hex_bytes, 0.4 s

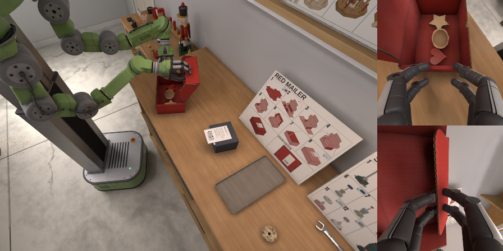R -25 676 791, 97 25 5, 25 -97 1, 0, tips 18 -3 145, 18 11 146, -18 11 145, -18 -3 145. L -150 790 930, 3 84 -54, -100 1 -5, 45, tips 19 32 146, 18 -29 145, -18 -31 146, -18 32 146. Base. Camera 870, -3 82 57, 100 4 0

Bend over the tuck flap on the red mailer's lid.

80081E7DF800800800FFF7FF73688780093C8BC80093D8BB8006E48CF8008008008008008009E5800800800800800800800800800800800800800800800
